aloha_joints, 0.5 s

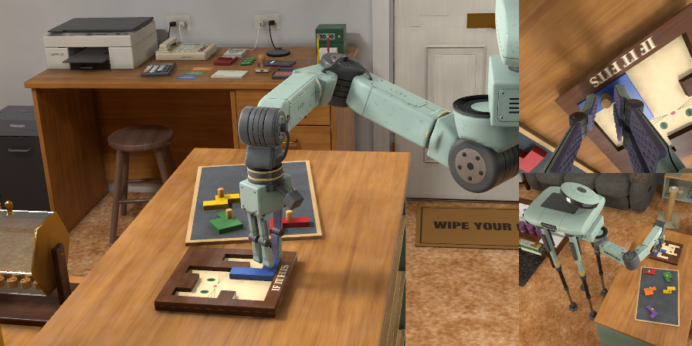R joints 34 107 -82 115 -72 90 -63, 616 184 51, 0 0 -100, 58 82 0, 22. Torso joints 619. Base. Camera 290 1565 757, 22 -91 -36, -97 -21 -6
[0.601, 1.860, -1.429, 2.004, -1.252, 1.579, -1.104, 0.18, 0.619, 0.000, 0.000, 0.000]

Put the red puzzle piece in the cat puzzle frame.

[0.784, 1.857, -1.296, 2.035, -1.194, 1.683, -1.366, 0.28, 0.619, 0.000, 0.000, 0.000]
